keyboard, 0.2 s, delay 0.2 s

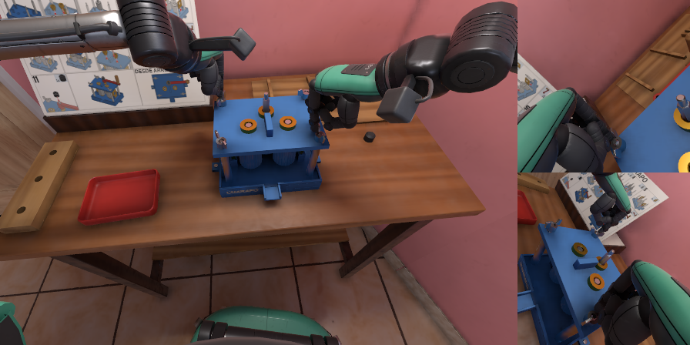R 99 286 307, -13 98 11, -71 -17 69, 0, tips 21 44 80, 17 47 124, 6 43 75, -10 40 66, -22 39 59. L -87 287 411, 3 99 17, -16 17 -97, 0, tips 21 -44 80, 18 -45 124, 6 -43 75, -10 -40 66, -22 -39 60. Base. Head 6 46. Camera 1266, -1 81 58, 100 2 0

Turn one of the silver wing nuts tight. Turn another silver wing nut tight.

R> d8 s4 index 0 -1 0 L> d6 f1 s7 index 0 -3 1
